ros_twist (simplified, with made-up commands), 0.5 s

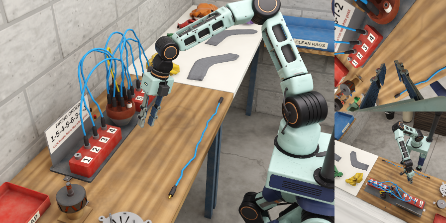R 548 109 137, 22 21 -95, -50 -82 -29, 32. Base. Camera 52 1094 924, 32 -76 -56, -93 -38 -2

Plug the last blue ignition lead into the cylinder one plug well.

twist: {linear: {x: -0.086, y: 0.087, z: -0.022}, angular: {x: 0.38, y: 0.46, z: -0.37}}
gripper: {position: 0.032}
cmd_vel: {linear: {x: 0.000, y: 0.000}, angular: {z: 0.000}}
